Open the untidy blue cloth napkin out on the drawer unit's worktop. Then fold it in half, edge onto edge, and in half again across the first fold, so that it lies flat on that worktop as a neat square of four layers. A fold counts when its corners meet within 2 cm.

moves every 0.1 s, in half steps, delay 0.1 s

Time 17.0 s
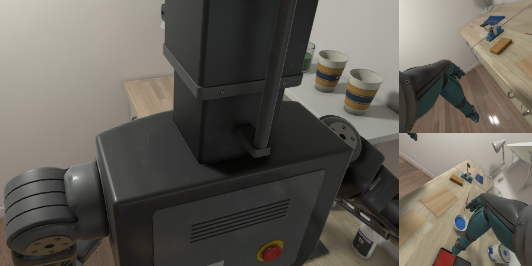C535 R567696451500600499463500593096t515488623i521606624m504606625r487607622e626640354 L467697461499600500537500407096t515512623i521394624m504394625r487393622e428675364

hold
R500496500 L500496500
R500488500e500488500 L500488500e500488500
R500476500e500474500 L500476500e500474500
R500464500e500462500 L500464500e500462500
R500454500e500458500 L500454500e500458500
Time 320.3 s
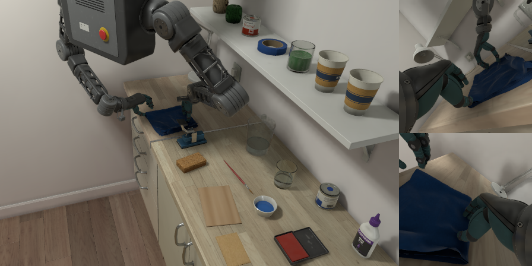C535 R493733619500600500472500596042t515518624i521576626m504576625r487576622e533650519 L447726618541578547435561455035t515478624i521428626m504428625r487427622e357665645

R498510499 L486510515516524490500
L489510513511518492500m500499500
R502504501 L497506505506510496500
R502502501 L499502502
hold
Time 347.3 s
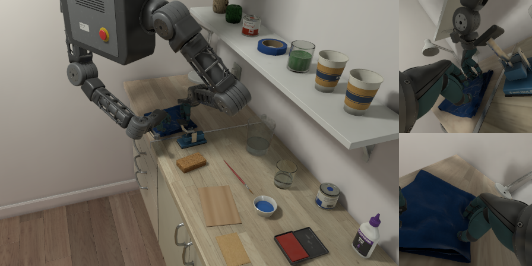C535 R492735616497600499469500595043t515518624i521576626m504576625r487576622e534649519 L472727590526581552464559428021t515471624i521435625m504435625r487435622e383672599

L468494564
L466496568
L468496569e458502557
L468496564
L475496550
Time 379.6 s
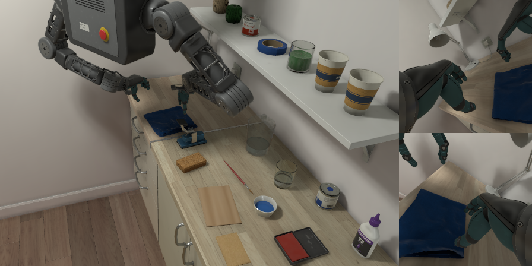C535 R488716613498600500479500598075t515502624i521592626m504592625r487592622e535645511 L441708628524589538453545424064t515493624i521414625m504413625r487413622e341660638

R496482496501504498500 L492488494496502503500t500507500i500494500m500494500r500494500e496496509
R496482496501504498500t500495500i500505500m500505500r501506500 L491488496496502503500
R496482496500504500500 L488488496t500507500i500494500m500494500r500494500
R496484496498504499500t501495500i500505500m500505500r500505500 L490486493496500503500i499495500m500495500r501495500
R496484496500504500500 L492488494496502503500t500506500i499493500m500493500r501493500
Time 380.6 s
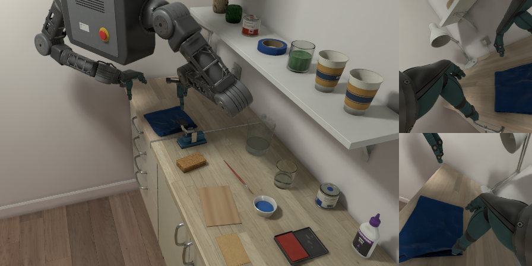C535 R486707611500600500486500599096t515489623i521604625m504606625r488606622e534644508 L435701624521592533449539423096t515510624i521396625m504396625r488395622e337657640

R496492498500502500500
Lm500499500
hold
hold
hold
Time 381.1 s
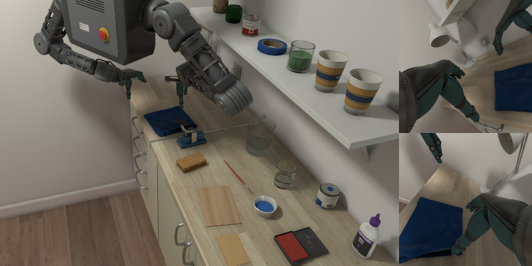C535 R486706610500600500488500599096t515488623i521606624m504606625r487607622e534644508 L435701624521593531448537423096t515512623i521394624m504394625r488393622e336656640

hold
hold
hold
hold
hold
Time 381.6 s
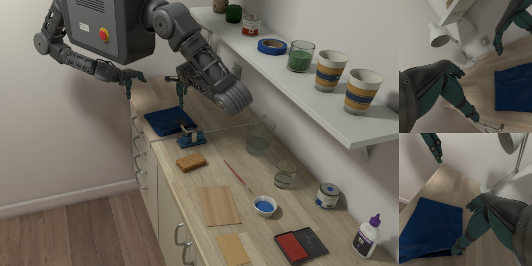C535 R486706610500600500488500599096t515488623i521606624m504606625r487607622e534644508 L435701624521593531448537423096t515512623i521394624m504394625r488393622e336656640

done
